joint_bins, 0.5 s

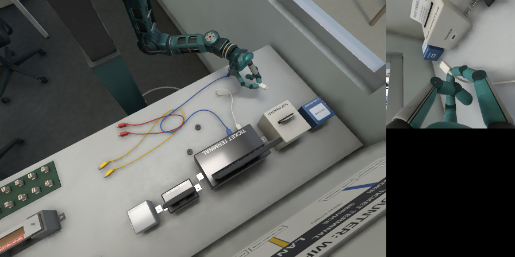R joints 41 -8 113 103 32 77, 350 -379 90, 32 -77 -56, -9 56 -82, 15, tips 0 29 104, 10 6 151, -6 4 149. Torso joints 635. Base. Camera -76 -677 798, 15 34 -93, 87 -50 -5

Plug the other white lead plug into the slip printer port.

126 158 105 152 187 100 1 128 128 128 128 128 128 128 128 128 128 128 128 128
